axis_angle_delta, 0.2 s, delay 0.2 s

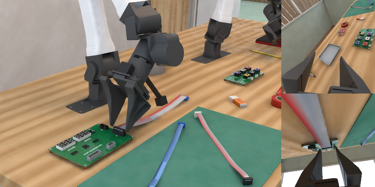R 253 -417 833, 7 -73 -68, 100 9 0, 43. L 301 387 931, 71 -59 -37, -68 -45 -58, 75. Camera 808 -1002 1242, -60 70 -38, 75 66 2

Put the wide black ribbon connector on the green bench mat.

right position: -0.2 0.0 -0.1; rotation: 0.26 0.96 -0.13 0.7; gripper: 2.0
